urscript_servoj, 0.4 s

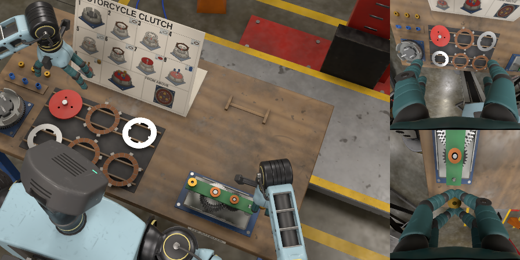R joints 93 107 -83 132 -84 98 -153, 303 -406 131, 0 0 -100, 100 -4 0, 0, tips 19 -6 130, 19 5 132, -19 4 131, -19 -4 131. L joints 127 47 -97 98 -62 106 -37, 434 198 307, 0 0 -100, 0 -100 0, 112, tips 19 66 131, 19 -66 131, -19 -66 131, -19 66 131. Torso joints 679. Base. Camera -175 -340 1466, 43 12 -90, 29 -96 1
servoj([1.6235, 1.8734, -1.4499, 2.3027, -1.4707, 1.7076, -2.6645]) # right
rq_move(255) # right
set_thumb([0.019, -0.006, 0.130]) # right
set_index([0.019, 0.005, 0.132]) # right
set_middle([-0.019, 0.004, 0.131]) # right
set_ring([-0.019, -0.004, 0.131]) # right
servoj([2.2153, 0.8158, -1.6908, 1.7034, -1.0811, 1.8523, -0.6379]) # left
rq_move(0) # left
set_thumb([0.019, 0.066, 0.131]) # left
set_index([0.019, -0.066, 0.131]) # left
set_middle([-0.019, -0.066, 0.131]) # left
set_ring([-0.019, 0.066, 0.131]) # left
set_torso([0.679])
set_base([0.000, 0.000, 0.0000])

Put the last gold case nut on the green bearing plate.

servoj([1.6028, 1.8761, -1.4719, 2.3089, -1.4938, 1.6720, -2.6634]) # right
set_thumb([0.019, 0.002, 0.127]) # right
set_index([0.019, -0.009, 0.124]) # right
set_middle([-0.019, -0.009, 0.124]) # right
set_ring([-0.019, 0.009, 0.124]) # right
set_base([0.000, 0.000, -0.0001])
